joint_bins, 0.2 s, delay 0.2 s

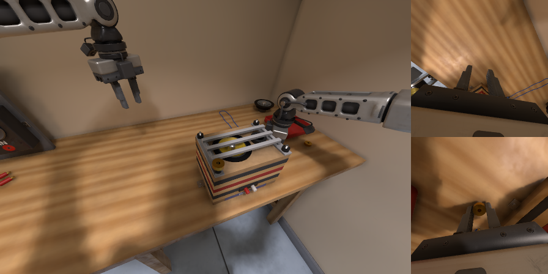R joints 97 41 -113 76 -80 73 -33, 531 -270 906, 0 1 -100, -91 41 0, 28. L joints 120 35 -112 73 114 -94 91, 521 229 1115, 0 0 -100, 83 -56 0, 34. Torso joints 421. Base. Head 0 40. Camera 125 0 1304, 76 0 -64, 0 -100 0

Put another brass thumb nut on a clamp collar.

144 127 136 129 134 149 121 0 128 128 128 128 128 128 128 79 128 128 128 128 128 128
